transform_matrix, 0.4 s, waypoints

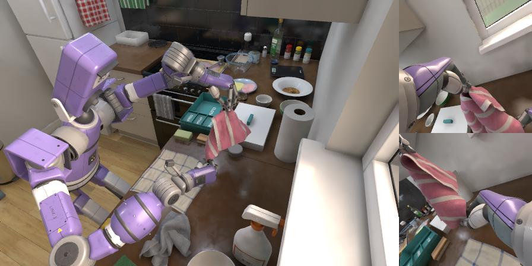R 565 43 117, -13 94 -33, 99 13 0, 0, tips 16 41 125, 22 51 126, 4 47 125, -13 46 122. L 619 95 327, 30 0 -96, -94 -16 -29, 0, tips 11 -44 124, 22 -48 125, 1 -53 127, -12 -47 122. Base. Camera 723 -506 754, -24 71 -66, 96 29 -5
right matrix: -0.048 0.991 -0.125 0.565 0.323 0.134 0.937 0.043 0.945 0.004 -0.327 0.117; gripper: 0.000; thumb: 0.016 0.041 0.125; index: 0.022 0.051 0.126; middle: 0.004 0.047 0.125; ring: -0.013 0.046 0.122
left matrix: 0.152 -0.943 0.295 0.619 -0.987 -0.160 -0.003 0.095 0.051 -0.291 -0.955 0.327; gripper: 0.000; thumb: 0.011 -0.044 0.124; index: 0.022 -0.048 0.125; middle: 0.001 -0.053 0.127; ring: -0.012 -0.047 0.122
base: 0.000 0.000 0.000

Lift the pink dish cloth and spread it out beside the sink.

right matrix: -0.045 0.995 -0.088 0.584 0.466 0.099 0.879 -0.066 0.883 -0.001 -0.469 0.202; thumb: 0.020 0.079 0.103; index: 0.018 0.026 0.113; middle: 0.005 0.036 0.119; ring: -0.013 0.047 0.122
left matrix: 0.017 -0.984 0.179 0.620 -0.898 -0.094 -0.429 0.110 0.439 -0.153 -0.885 0.286; thumb: 0.020 -0.083 0.102; index: 0.018 -0.025 0.112; middle: 0.005 -0.038 0.119; ring: -0.012 -0.047 0.121
